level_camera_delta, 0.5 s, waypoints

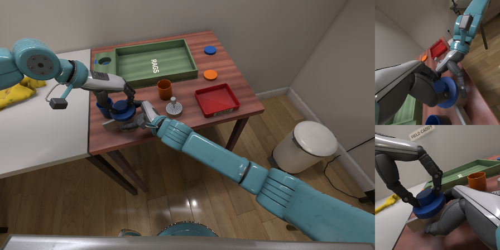R -204 470 338, -90 44 3, 4 0 100, 62, tips 15 9 125, 21 85 126, 4 87 125. L -204 411 339, 0 100 0, -87 0 -50, 31, tips 23 -23 124, 20 -70 125, 3 -68 125. Camera 513, 0 84 55, 100 0 0

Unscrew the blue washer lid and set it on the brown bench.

R500500501500501500485t504547487i499468494m500482497 L502503500500405500485t498463486i500525492m501511496
